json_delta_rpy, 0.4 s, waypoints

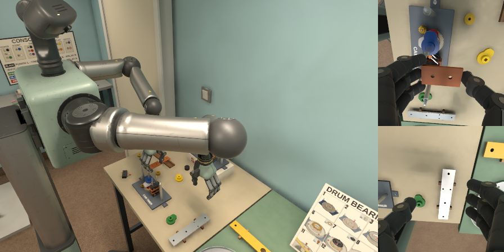R 438 -291 188, 0 0 -100, 17 -99 0, 73, tips 0 -46 145, 23 45 147, 0 44 147, -23 45 146. L 364 -9 164, -3 0 -100, 100 1 -3, 54, tips 0 38 145, 23 -29 146, 0 -34 146, -23 -30 146. Base. Camera -56 -811 939, 53 66 -53, 78 -62 0

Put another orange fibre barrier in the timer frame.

{"right": {"position": {"x": -0.1, "y": 0.0, "z": 0.3}, "thumb": {"thumb_x": 0.0, "thumb_y": -0.5, "thumb_z": 0.0}, "index": {"index_x": 0.0, "index_y": -0.2, "index_z": 0.0}, "middle": {"middle_x": 0.0, "middle_y": 0.4, "middle_z": 0.0}, "ring": {"ring_x": 0.0, "ring_y": 0.4, "ring_z": 0.0}}, "left": {"position": {"x": -29.9, "y": -38.8, "z": -21.2}, "rotation": {"roll": -0.2, "pitch": 0.0, "yaw": -0.2}, "grip": 0.31, "thumb": {"thumb_x": 0.0, "thumb_y": -4.5, "thumb_z": -0.6}, "index": {"index_x": 0.0, "index_y": 0.3, "index_z": -0.2}, "middle": {"middle_x": 0.0, "middle_y": 5.1, "middle_z": -0.7}, "ring": {"ring_x": 0.0, "ring_y": 0.7, "ring_z": -0.5}}, "base": {"forward": 0.2, "left": 0.0, "turn_left": 0.0}}
